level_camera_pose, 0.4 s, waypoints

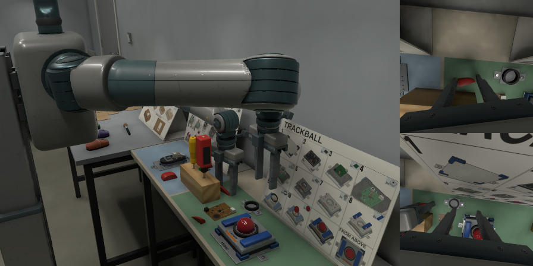R 188 525 939, 0 100 0, 45 0 -90, 60. L 76 641 1093, 0 100 0, 64 0 -77, 59. Base. Camera 656, -1 36 93, 100 3 0
R547631485500600500545500410060 L519660523500600500564500423059 B500500500

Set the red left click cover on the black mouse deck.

L519661523500600500564500423050
